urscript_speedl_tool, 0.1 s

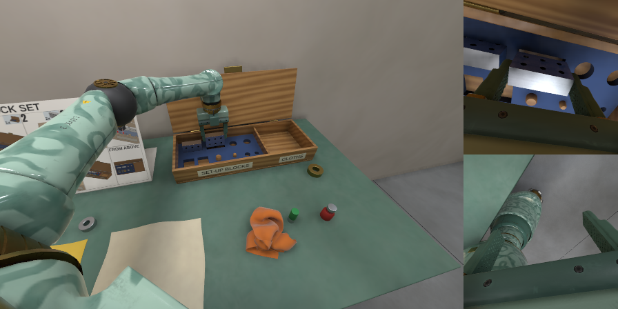R 352 239 -10, 0 100 0, 90 0 -43, 110. L -70 412 549, 0 100 -1, 97 0 23, 76. Base. Head 26 43. Camera 1346, 0 68 73, 100 0 0

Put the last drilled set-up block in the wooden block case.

speedl(in_tool([0.000, 0.000, 0.000, 0.00, 0.00, 0.00]), a=5) # right
rq_move(0) # right
speedl(in_tool([-0.005, 0.000, 0.026, 0.00, 0.00, 0.00]), a=5) # left
rq_move(102) # left
set_base([0.000, 0.000, 0.00])
set_head([0.00, 0.00])
